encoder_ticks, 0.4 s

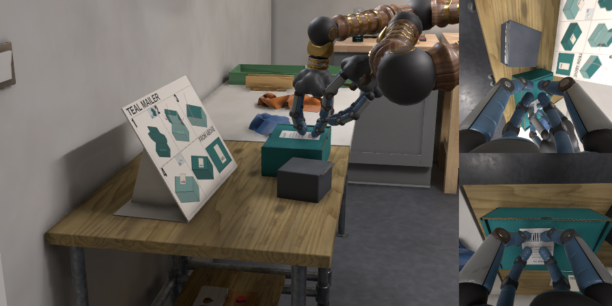R joints 44 83 -93 98 76 -85 10, 741 -220 104, 11 -2 -99, 71 70 6, 31, tips 0 -26 180, 26 1 179, 0 24 179, -24 0 179. L joints 23 78 -89 121 42 -99 -44, 670 -38 191, 61 -1 -79, 57 70 43, 19, tips 0 20 179, 19 0 178, 0 -19 179, -19 0 179. Torso joints 288. Base. Camera 557 1636 600, 21 -93 -29, -98 -22 -2
2551,2991,990,3158,2918,1079,2158,31,0,-26,180,26,1,179,0,24,179,-24,0,179,2315,2938,1034,3423,2524,922,1542,19,0,20,179,19,0,178,0,-19,179,-19,0,179,288,0,0,2048

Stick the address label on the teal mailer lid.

2554,3001,1004,3166,2930,1063,2159,60,0,-43,179,52,-3,180,0,41,179,-41,0,179,2321,2949,1059,3424,2561,910,1527,49,0,37,179,37,0,178,0,-37,178,-37,0,178,288,0,0,2048
